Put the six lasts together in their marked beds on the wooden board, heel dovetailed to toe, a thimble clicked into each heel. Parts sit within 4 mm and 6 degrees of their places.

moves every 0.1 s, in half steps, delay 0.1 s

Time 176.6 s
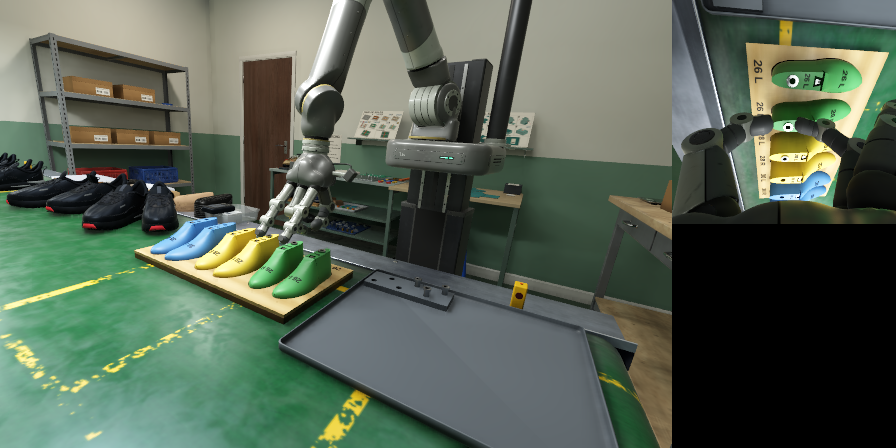C515 R495551424497600495448494415026t500475658i530624657m500524660r470624657e525392458

R607502477
R609502477
R609502477
R607506477
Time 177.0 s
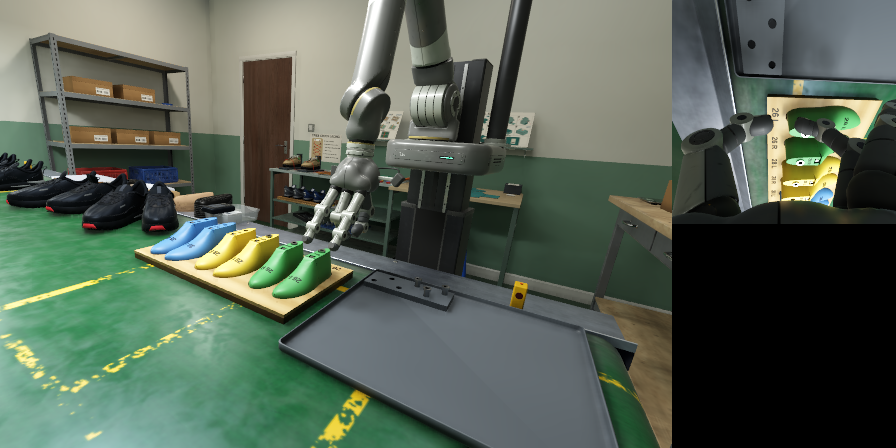C515 R519551419497600495448495415026t500475658i530624657m500524660r470624657e539389451

R605516477
R603528477
R595542479
R585550482
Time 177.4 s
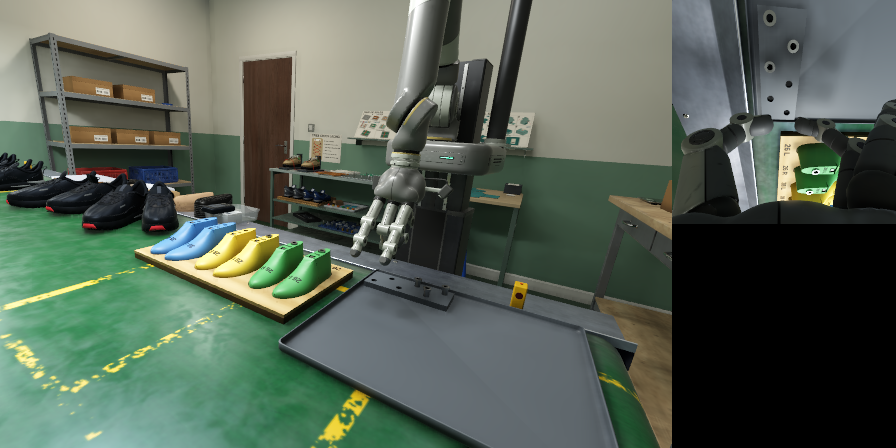C515 R541557414497600496448495415026t500475658i530624657m500524660r470624657e552392439

R565544487
R542530492
R520514497
hold
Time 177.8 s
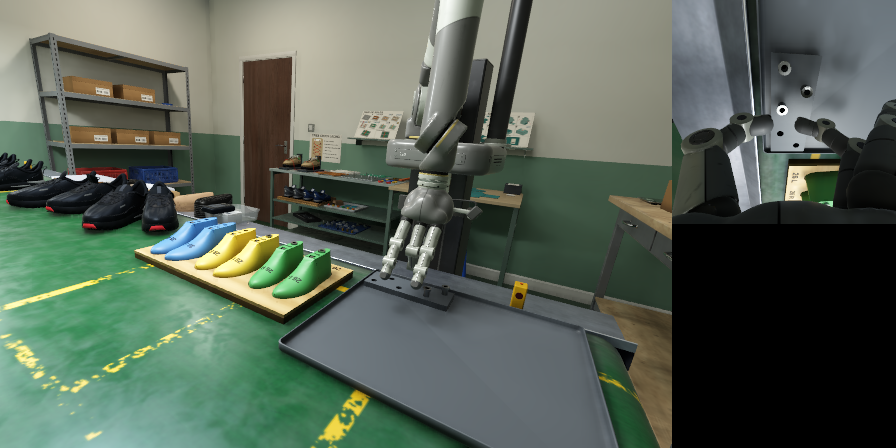C515 R551564412497600496448495415026t500475658i530624657m500524660r470624657e559398431

hold
hold
hold
R500518498
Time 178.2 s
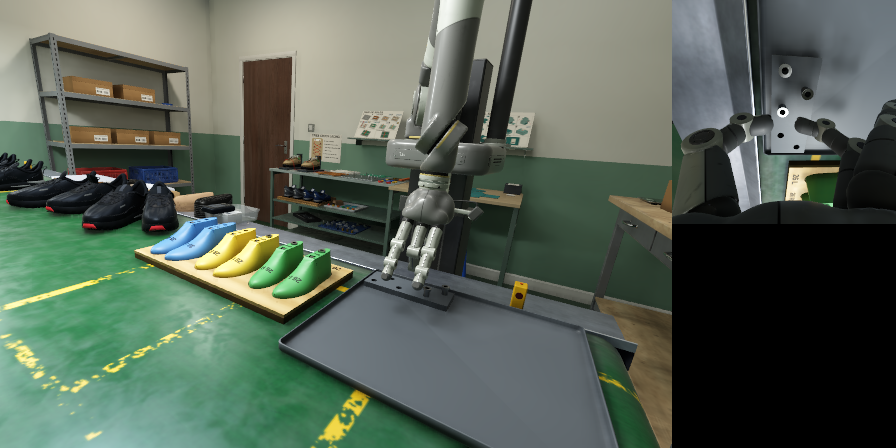C515 R551564412497600496448495415026t500475658i530624657m500524660r470624657e558398431

R498536498
R498542498
R500538500
R500522502
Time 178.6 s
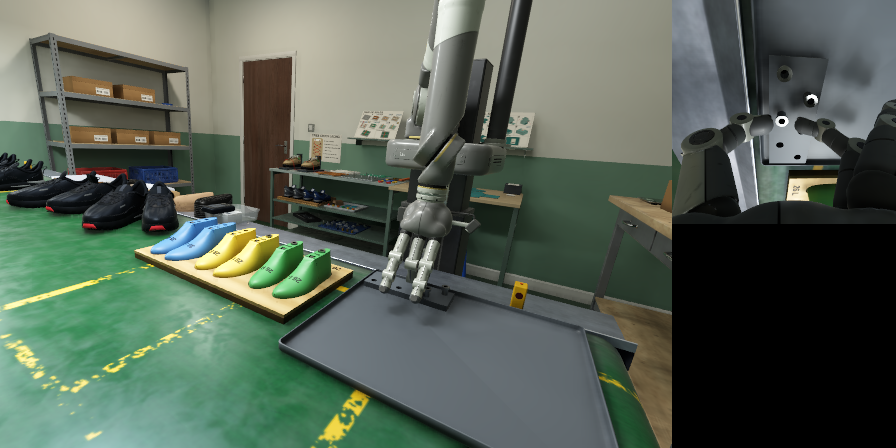C515 R551572411498600496448495415026t500475658i530624657m500524660r470624657e556405424

hold
hold
hold
hold
Rt500505500m500495500
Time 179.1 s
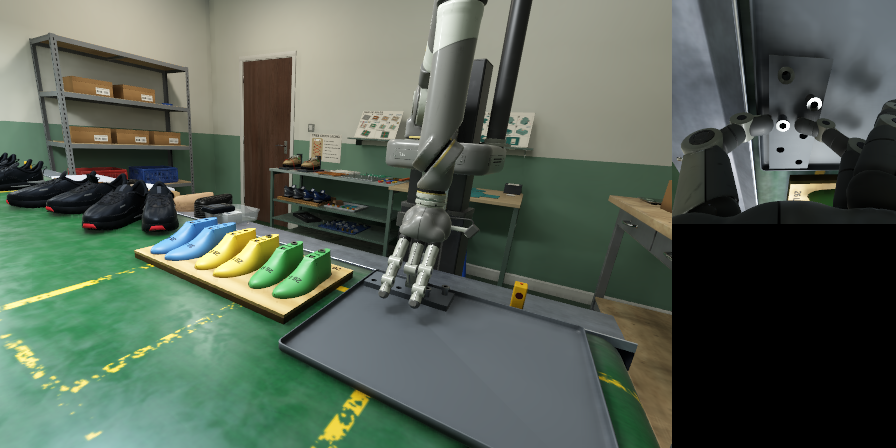C515 R551573412497600496448495415026t500475658i530624657m500524660r470624657e556406423

hold
Rm500495500
Rt500504500m500495500
Rm500496500
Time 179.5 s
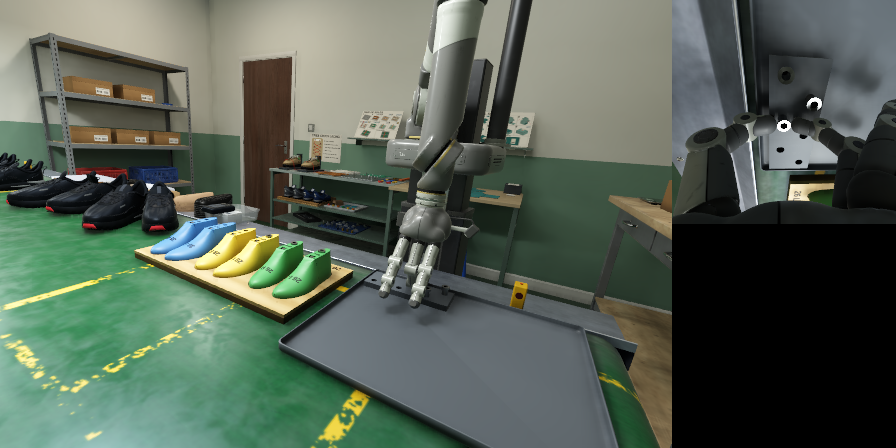C515 R551573412497600495448495415016t500479658i530624657m500518660r470624657e556406423

Rt500503500
Rt500504496i500498501m500491495r500497503
Rt500510493i500495504m500482489r500494505
R500494500t500511492i500492507m500480487r500493506
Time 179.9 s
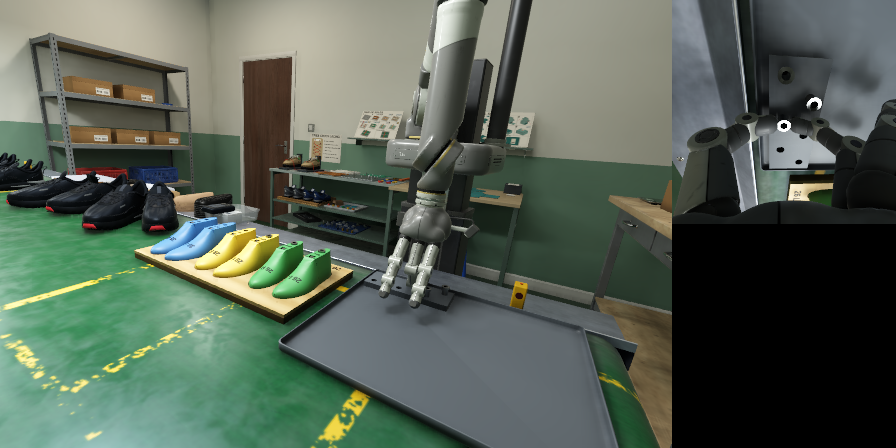C515 R551573412497600496448495415012t500481657i530622659m500516659r470622659e556406423

R500482500t500509494i500492506m500483490r500492506
R500460500t500510495i500492506m500483492r500492506
R500436500t500509496i500491507m500484493r500492506
R492420502i500496503m500485493r500492505
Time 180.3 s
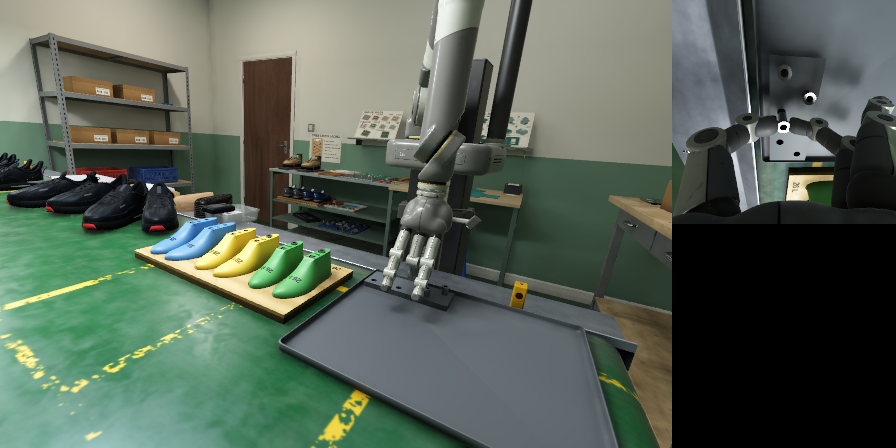C515 R551565411497600495448495415011t500481657i530609670m500515659r470613666e558398430

R478414509t500508496i500499500m500486493r500492505
R453432516t500507497m500488494r500492505
R423466526t500506498m500489495r500492505
R404492533502502500500t500505498i500495503m500490496r500492505
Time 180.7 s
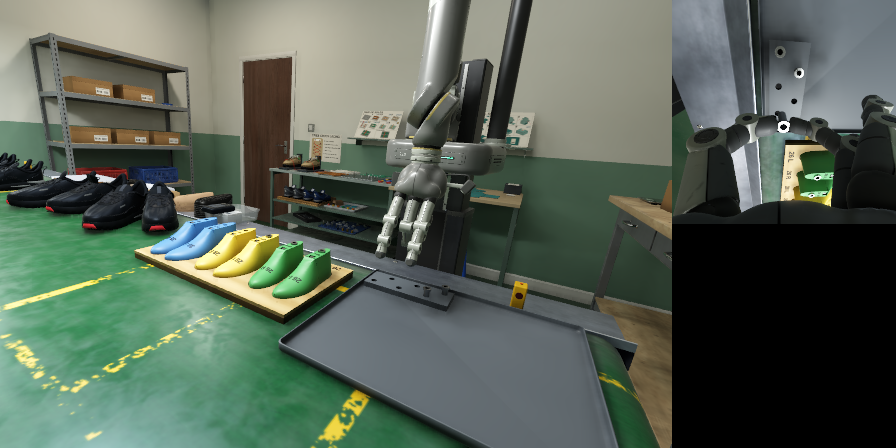C515 R541551415497600495448494415011t500481657i530607670m500515659r470604672e554387446

R398500535i500492504m500491496r500493504
R400500537t500505498m500492496
R400500537t500504498m500493496
R400500535i500495502
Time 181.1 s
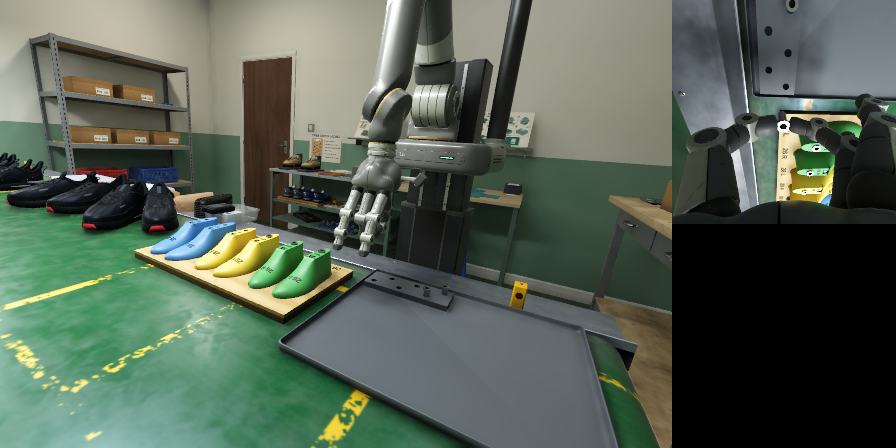C515 R519551423498600496447495415012t500480658i530599674m500515660r470598676e538388453

R400500533i500495502m500493497r500499500
R400500535
R402500537r500499500
R402498535m500492496r500498500
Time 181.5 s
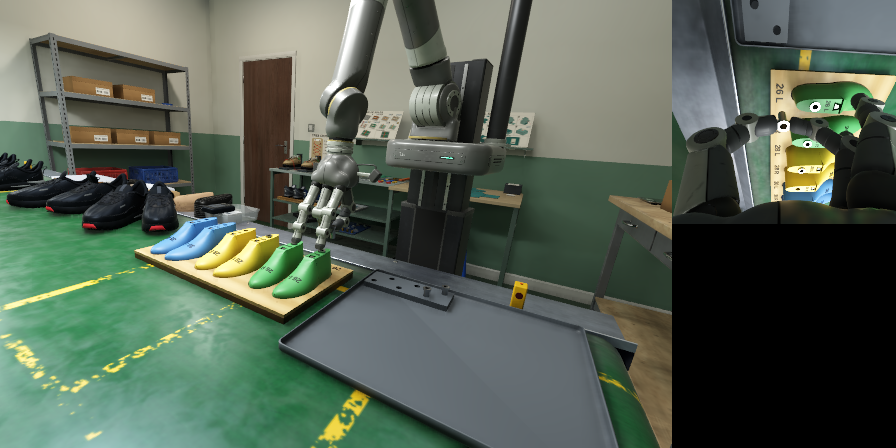C515 R497551431498600496447495415012t500480658i530595676m500516660r470596676e525391461

R400500535500500502500
R400500535
R402500535
R402500535
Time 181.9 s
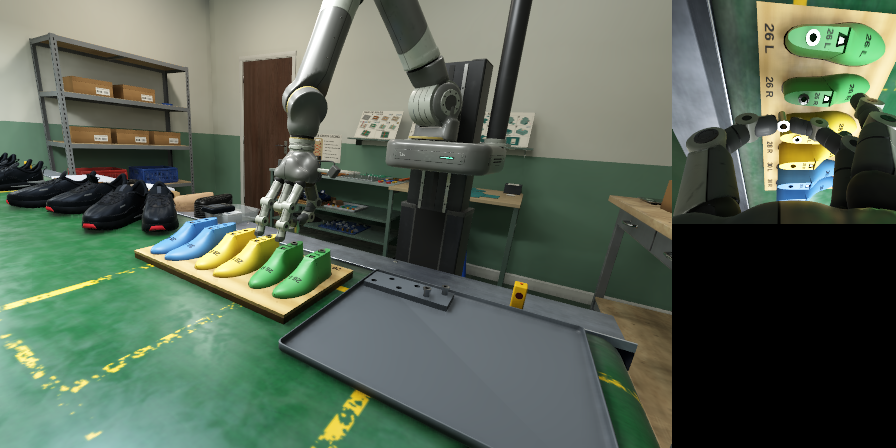C515 R475551438497600496448495415012t500480658i530595676m500516660r470594676e515395469

R404502535
R406502533
R410504533
R423506528
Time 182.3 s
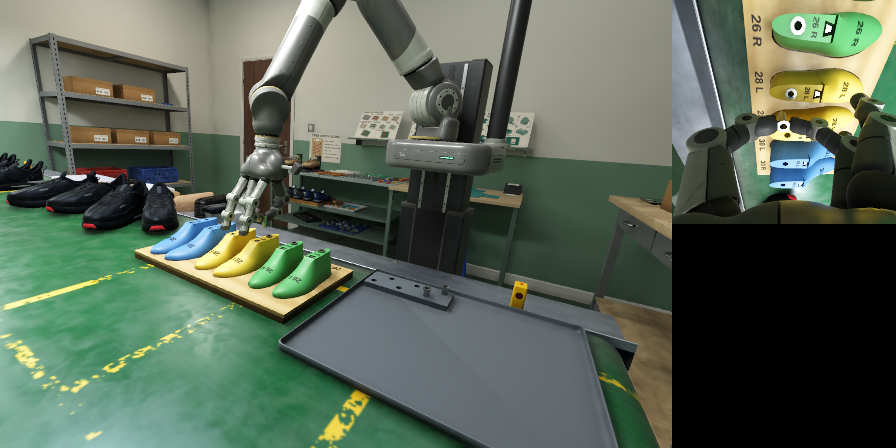C515 R454551446497600496448495415012t500480658i530595676m500516660r470594676e505401476

R445508519
R468504510
R488500505
hold
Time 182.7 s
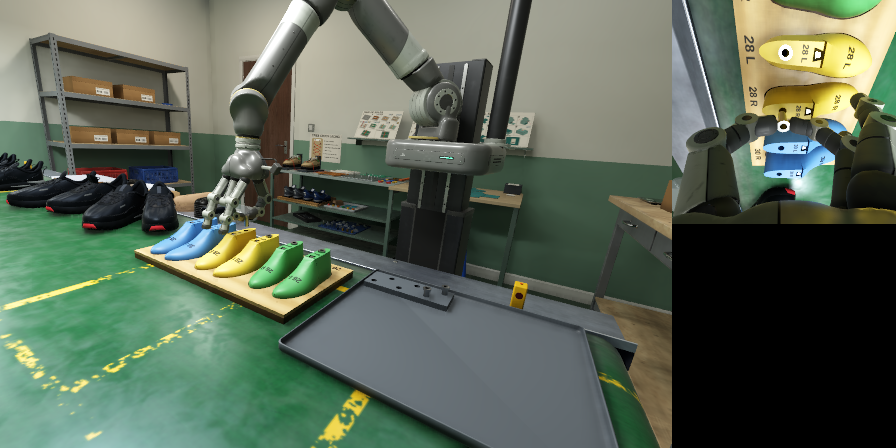C515 R446552449497600496448495415012t500480658i530595676m500516660r470594676e501404478

R500500500
hold
hold
hold
hold
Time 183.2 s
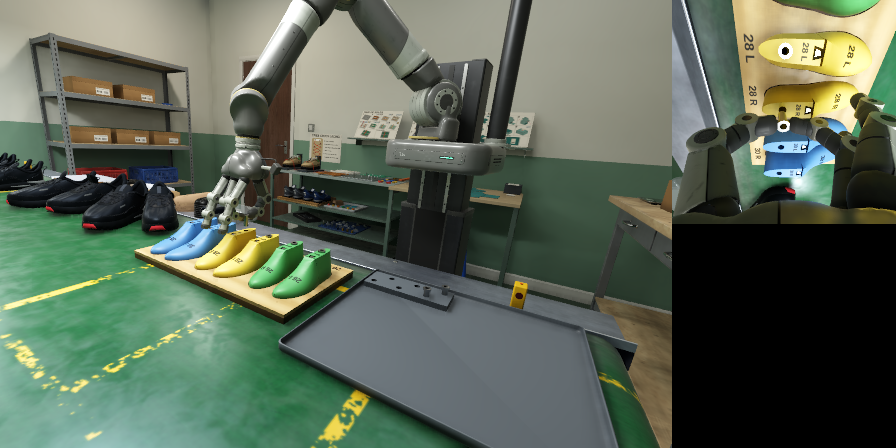C515 R446552449497600496447495415012t500480658i530595676m500516660r470594676e501404478

R500510498
R500518498
R500520498
R500516500
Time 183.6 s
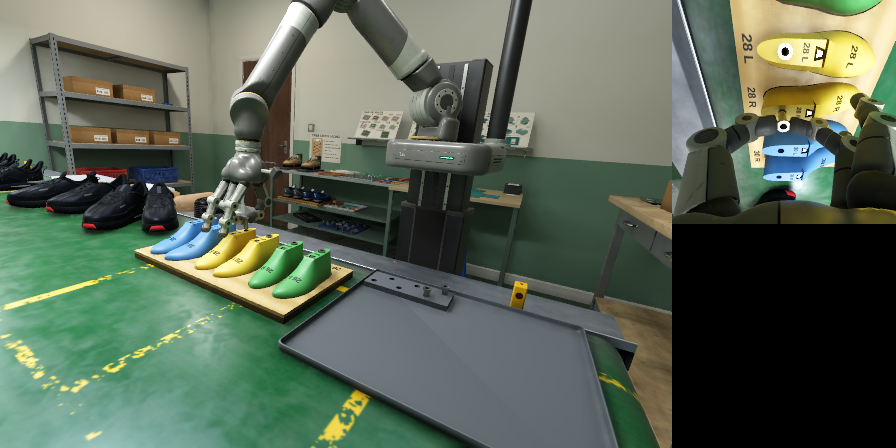C515 R445555448497600496447495415012t500480658i530595676m500516660r470594676e500406477

hold
hold
R500500500
hold
R500502500t500503499m500494497
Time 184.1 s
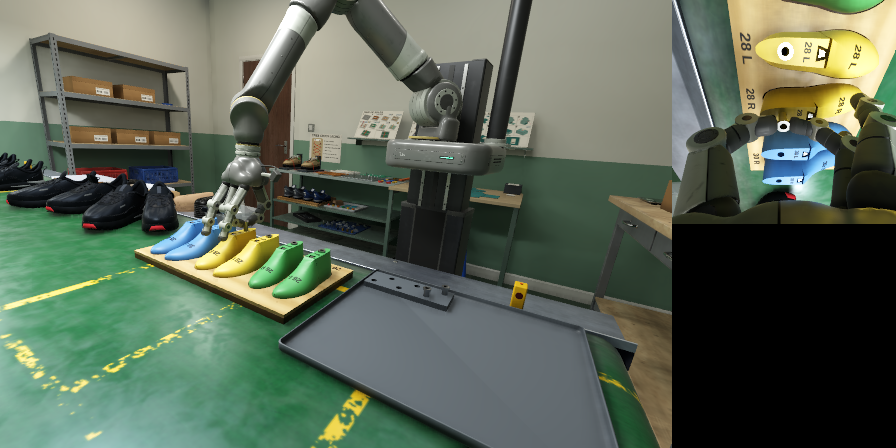C515 R445557448497600496447495415012t500480658i530595676m500516660r470594676e499407477

R502508500t500501499m500498499
R502512500t500499500m500501500
R500508500t500498500m500502500
Rt500497500m500503500
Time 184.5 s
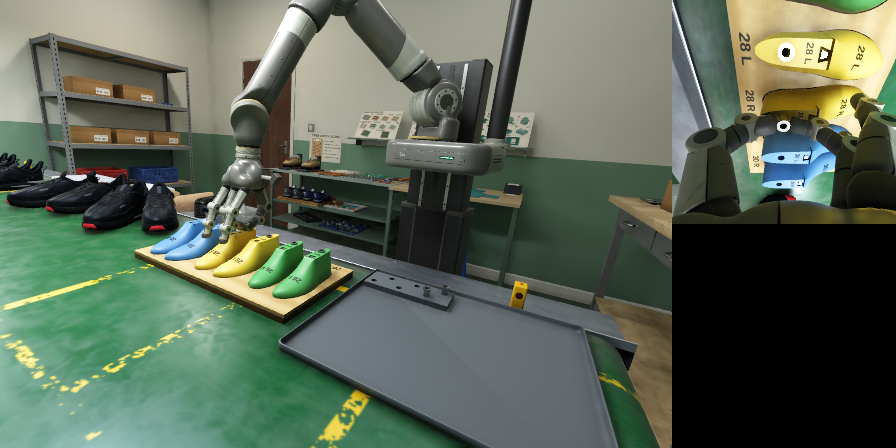C515 R446558448497600496447495415015t500479658i530595676m500517660r470594676e498408476

Rt500495500m500504500
R500498500t500494500i500514493m500506500r500514493
R496492494t500497500i500517491r500517491
R491486486i500517490r500521488
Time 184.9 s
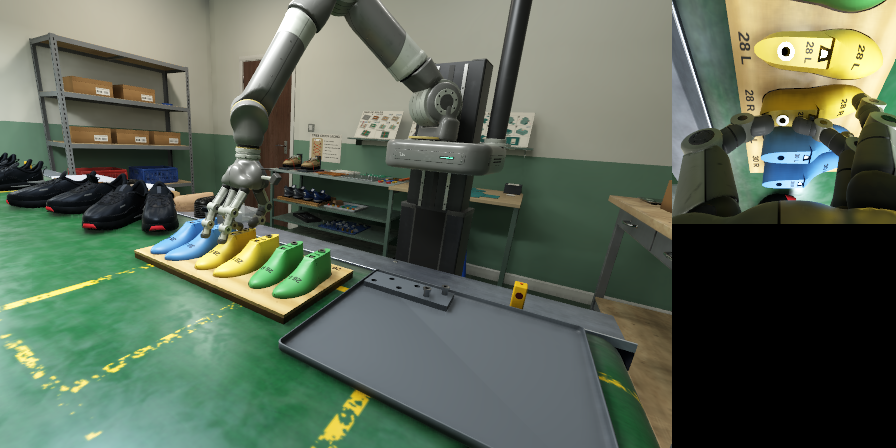C515 R445558448497600496447495415025t500474658i530605671m500523660r470604671e498408476

R487494479500500498500i500516489m500501500r500515490
R485508475i500514490r500512491
R487518481i500511492r500509493
R494520490i500506495r500507495
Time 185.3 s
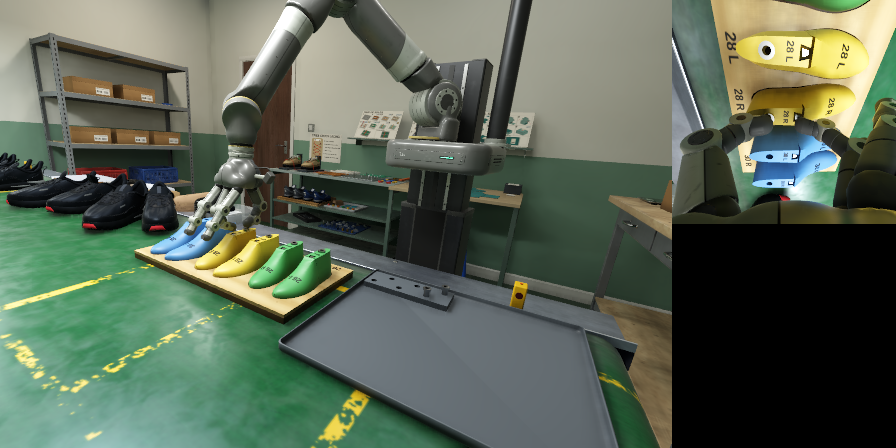C515 R442558444498600496447495415026t500474657i530622659m500524660r470621660e497410474

R498522494
R496526494i500501499
R496524494t500499503i500502498
R496524494r500502498
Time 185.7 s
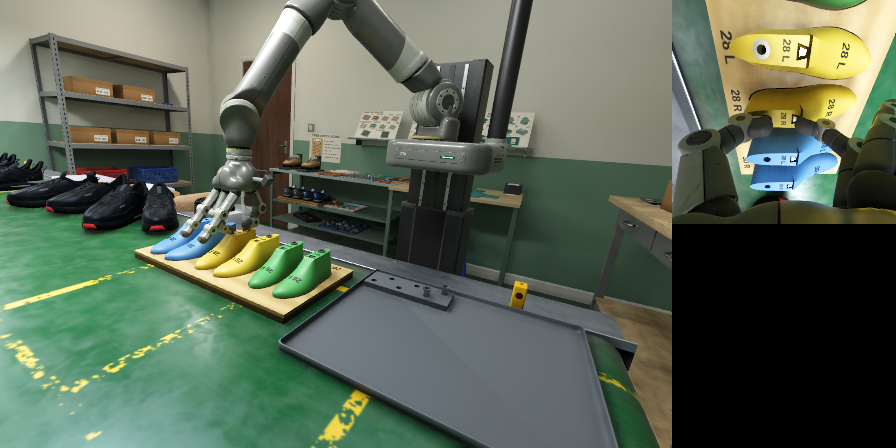C515 R442559443498600497447496415026t500474654i530623659m500524660r470623659e496412473

Rt500500505r500502498
Rt500500506
R496520494i500503497
R496504494t500500507r500503497
R502484494t500500507
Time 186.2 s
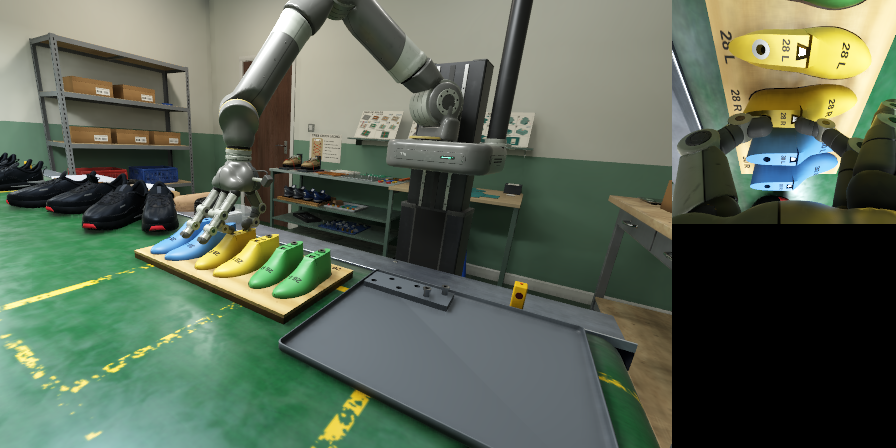C515 R442559443498600497447497415027t500473656i530623659m500524660r470622659e497411472

R527464487t500501505
R557452479t500501501
R585464470t500501497
R598488463
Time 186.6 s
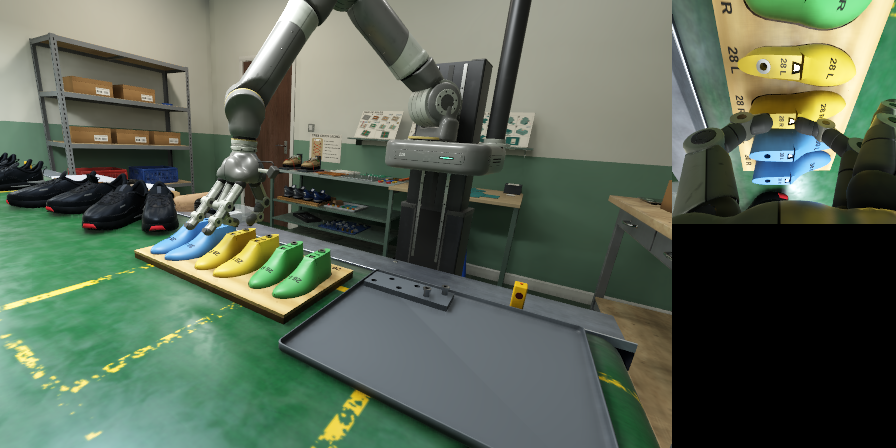C515 R450551439497600495447495415027t500474662i530622659m500524660r470622659e505402471

R602502461
R604502461500500500500
R604500461t500500499
R604500461
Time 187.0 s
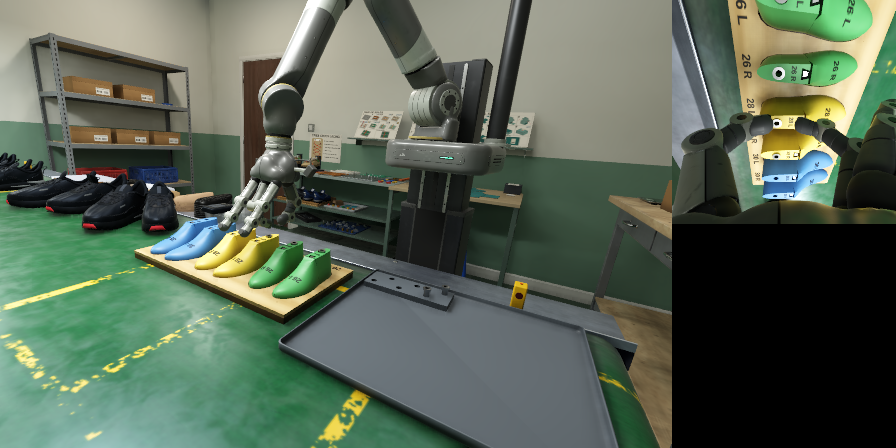C515 R473551431497600495447494415026t500474659i530622659m500524660r470622659e516396464

R602502461
R602502461
R604502461
R604500461
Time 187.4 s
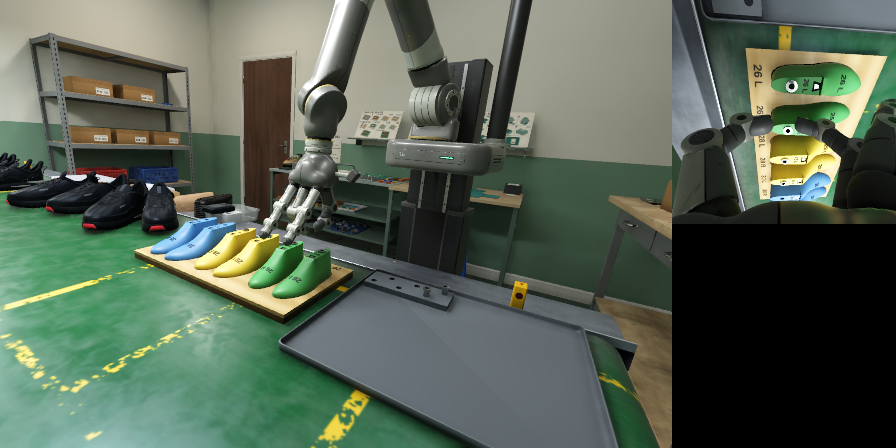C515 R496551422497600495447494415026t500475658i530622659m500524660r470622659e528392455

R604500461
R602502461
R604502461
R604506461
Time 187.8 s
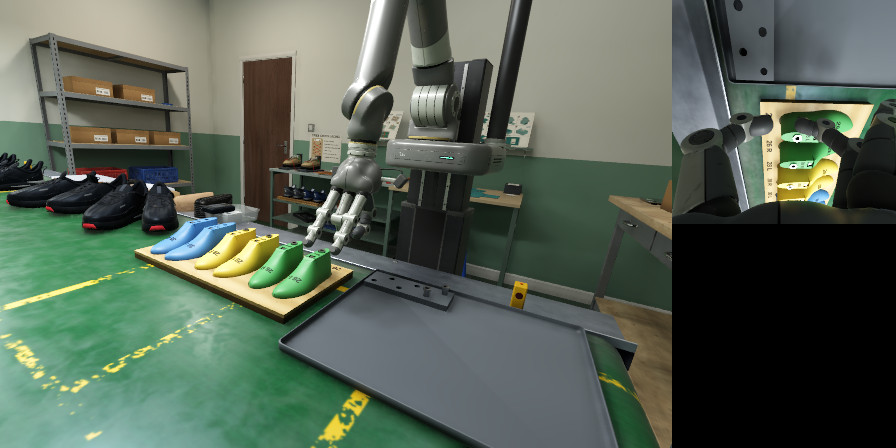C515 R519551413497600496447495415026t500475658i530622659m500524660r470622659e542390447

R600514461
R598528463
R592542465
R583550470
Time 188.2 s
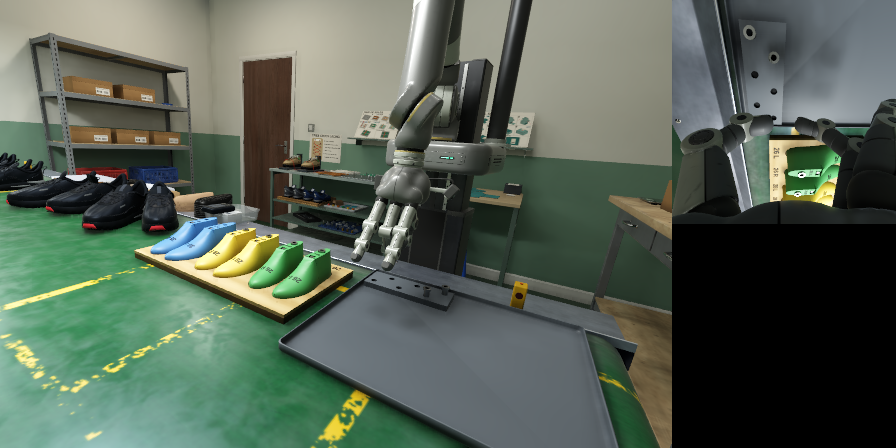C515 R541556405497600496447495415026t500474658i530622659m500524660r470622659e555394436

R561542477
R539530484
R518514493
R506504498
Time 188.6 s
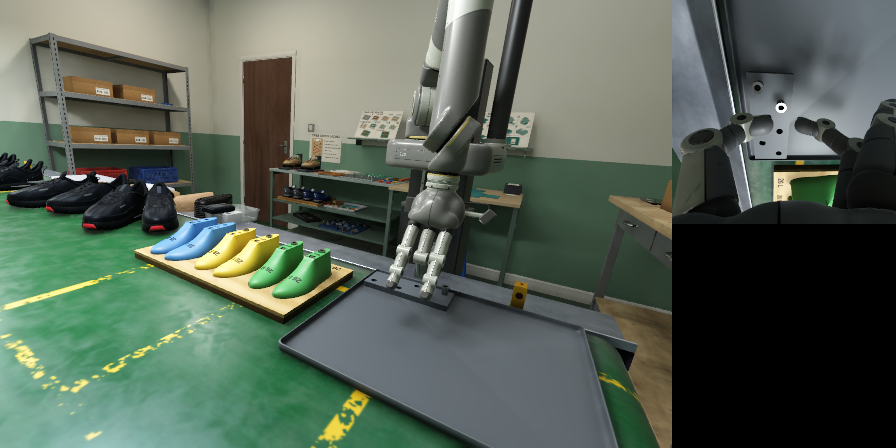C515 R553564401497600496447495415026t500474658i530622659m500524660r470622659e562400428

hold
hold
hold
R498516500
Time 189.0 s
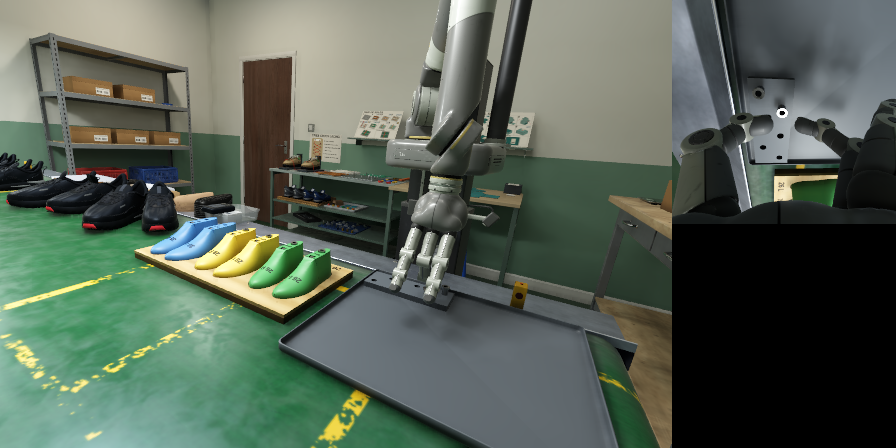C515 R553564400497600495447495415026t500474658i530622659m500524660r470622659e562400428

R498534500
R500542500
R500538500
R500524500
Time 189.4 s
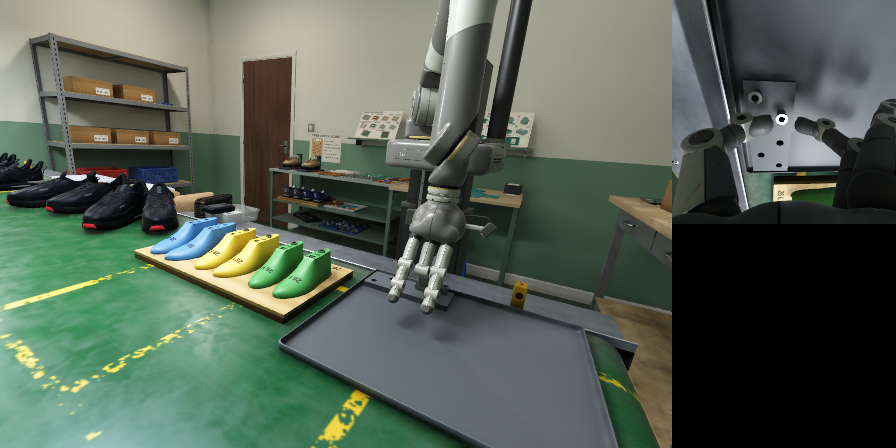C515 R553571400497600496447495415026t500474658i530622659m500524660r470622659e560406422

hold
hold
hold
Rt500505500i500502498m500495500r500502498
hold
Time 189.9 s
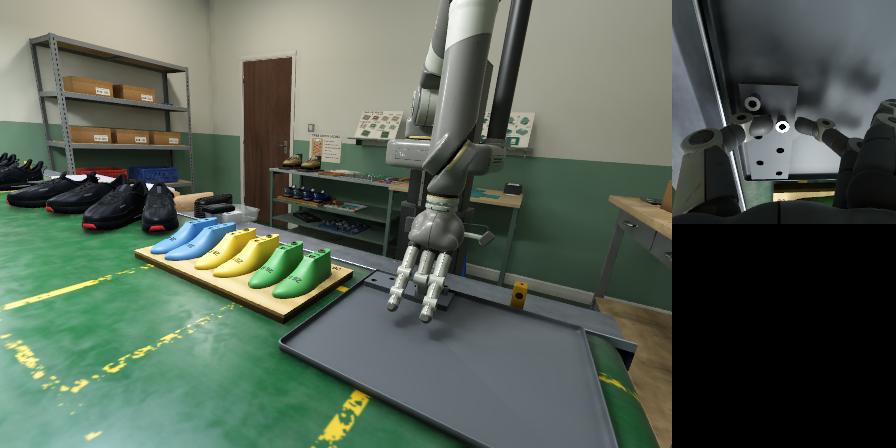C515 R553573400497600495447495415026t500475658i530622659m500524660r470622659e560407421

Rm500495500
Rt500504500i500503497m500495500
hold
Rt500503500
